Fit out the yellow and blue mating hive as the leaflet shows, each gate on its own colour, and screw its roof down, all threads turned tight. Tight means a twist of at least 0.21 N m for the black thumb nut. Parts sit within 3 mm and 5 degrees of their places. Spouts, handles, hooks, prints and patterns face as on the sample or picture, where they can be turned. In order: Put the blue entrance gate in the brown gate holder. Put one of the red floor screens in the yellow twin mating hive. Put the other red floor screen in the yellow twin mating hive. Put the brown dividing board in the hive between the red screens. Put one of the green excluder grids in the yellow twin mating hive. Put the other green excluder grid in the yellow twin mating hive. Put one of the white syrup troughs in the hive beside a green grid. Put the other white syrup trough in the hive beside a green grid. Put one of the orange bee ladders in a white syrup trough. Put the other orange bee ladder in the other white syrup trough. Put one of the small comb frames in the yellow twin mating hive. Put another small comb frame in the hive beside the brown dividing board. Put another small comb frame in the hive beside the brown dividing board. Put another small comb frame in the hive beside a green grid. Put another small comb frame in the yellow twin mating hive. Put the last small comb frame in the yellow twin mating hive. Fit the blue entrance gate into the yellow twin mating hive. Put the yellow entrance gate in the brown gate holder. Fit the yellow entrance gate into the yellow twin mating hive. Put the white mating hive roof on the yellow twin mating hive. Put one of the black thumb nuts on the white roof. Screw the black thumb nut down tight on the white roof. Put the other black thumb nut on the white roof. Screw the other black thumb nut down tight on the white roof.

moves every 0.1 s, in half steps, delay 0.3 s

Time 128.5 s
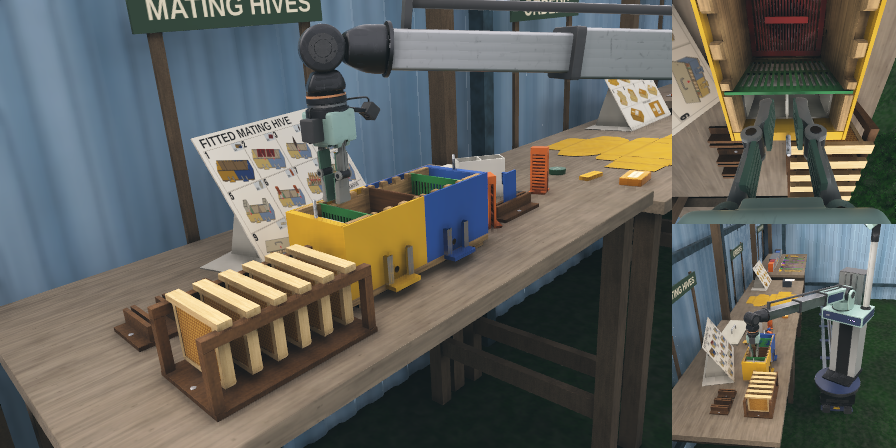C519 R495557469500600500569500427018e519503471

R585504612500478500500
R585502612500478500500
R583502613500478500500
R584504611500478500500
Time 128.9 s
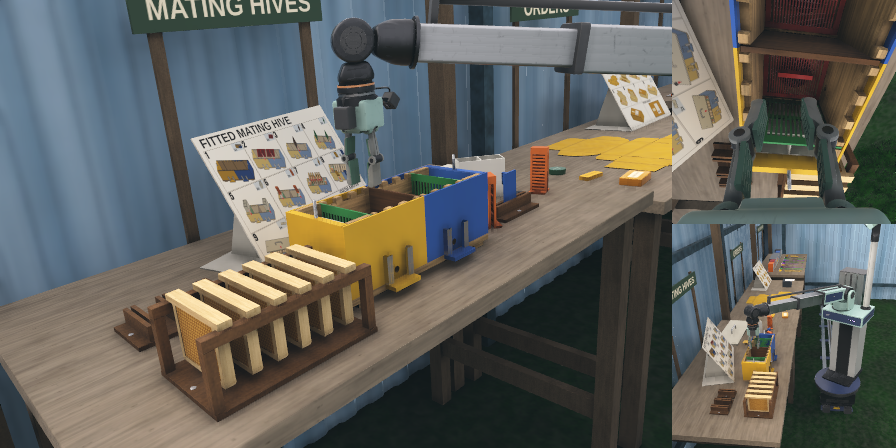C519 R510556489500600500578500438034e536503491

R584504611500478500500
R585504612500478500500
R584502614501478498500
R585504612501476498500
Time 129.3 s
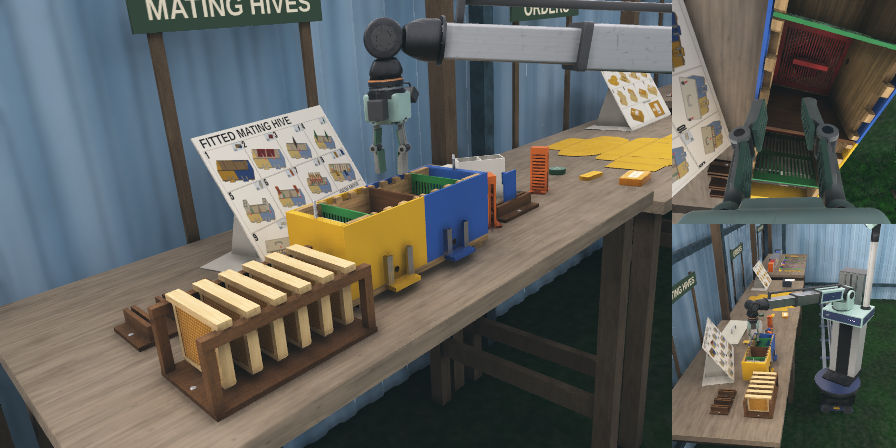C519 R522557505500600500585500447034e547503504

R584506611503476500500
R584510611502478501500
R584512611500478500500
R584516611500478500500
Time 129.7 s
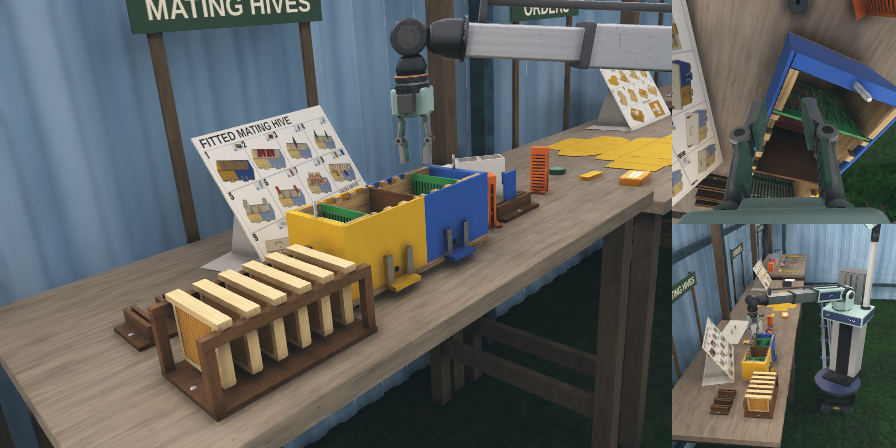C519 R537558526500600500592500460034e564504524

R584516611500478500500
R584518611500478500500
R584518611501478498500
R584518611501478498500
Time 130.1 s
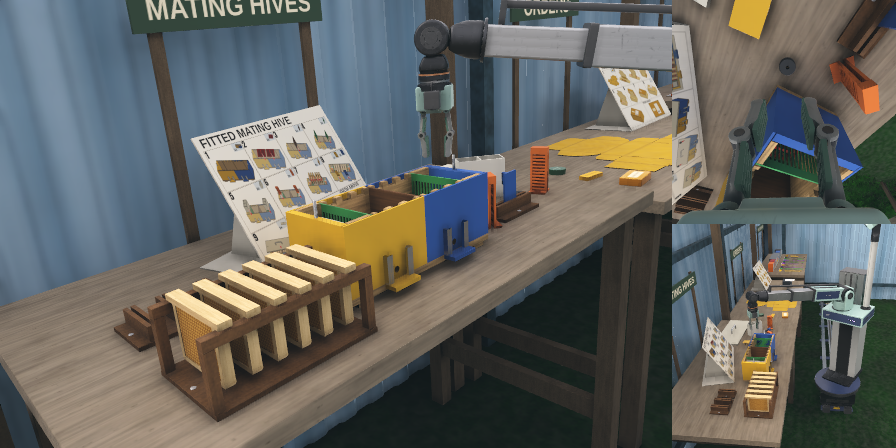C519 R550559543500600500596500471034e574506537

R584518611503478500500
R582518610502478501500
R581518609500478500500
R571516594500482500500
